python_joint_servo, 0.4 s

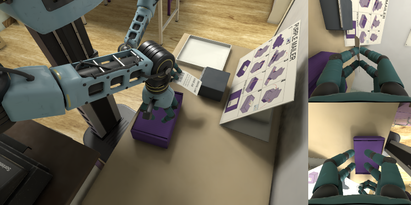R joints 83 27 -105 100 79 -72 -122, 436 -60 1016, 3 1 -100, -95 -30 -3, 20, tips 19 -18 131, 19 18 131, -19 18 131, -19 -18 131. L joints 1 35 -77 104 -70 -86 -71, 365 152 954, 95 23 -20, 20 5 98, 0, tips 19 5 130, 19 -6 130, -19 -6 130, -19 5 130. Torso joints 878. Base. Camera 626 -309 1535, -36 43 -83, 80 59 -5
right.servo_j([1.447, 0.470, -1.829, 1.739, 1.375, -1.264, -2.131])
right.gripper.move(0.020)
right.move_thumb(0.019, -0.018, 0.131)
right.move_index(0.019, 0.018, 0.131)
right.move_middle(-0.019, 0.018, 0.131)
right.move_ring(-0.019, -0.018, 0.131)
left.servo_j([0.024, 0.608, -1.344, 1.820, -1.219, -1.496, -1.238])
left.gripper.move(0.000)
left.move_thumb(0.019, 0.005, 0.130)
left.move_index(0.019, -0.006, 0.130)
left.move_middle(-0.019, -0.006, 0.130)
left.move_ring(-0.019, 0.005, 0.130)
torso.move(0.878)
base.move(0.000, 0.000, 0.000)

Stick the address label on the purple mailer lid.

right.servo_j([1.447, 0.471, -1.829, 1.739, 1.375, -1.263, -2.132])
right.move_thumb(0.019, -0.019, 0.131)
right.move_middle(-0.019, 0.019, 0.131)
left.servo_j([0.025, 0.141, -1.392, 1.573, -1.189, -1.622, -1.413])
left.move_thumb(0.019, -0.003, 0.125)
left.move_index(0.019, 0.008, 0.123)
left.move_middle(-0.019, 0.008, 0.122)
left.move_ring(-0.019, -0.007, 0.123)
